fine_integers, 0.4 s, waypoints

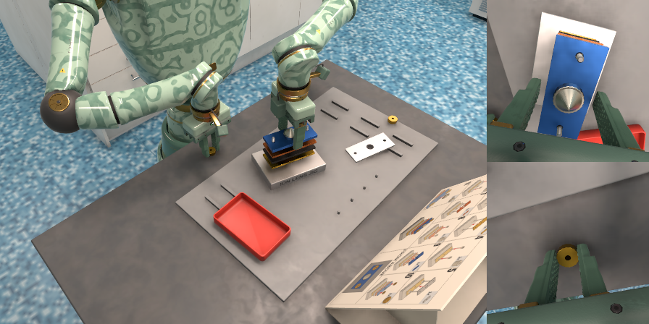R 363 -118 900, 0 1 -100, 16 -99 -1, 23. L 512 16 997, 1 1 -100, 99 -15 1, 61. Base. Camera 1038 -434 1668, -57 35 -74, 54 84 -2
36340,-11827,90036,-31238,-2453,19,2269,51162,1646,99739,-23780,-20475,-193,6066,0,0,0

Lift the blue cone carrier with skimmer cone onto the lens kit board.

36289,-11852,89891,-31234,-2450,37,3369,51211,1642,99788,-23785,-20475,-192,4266,6,-13,0
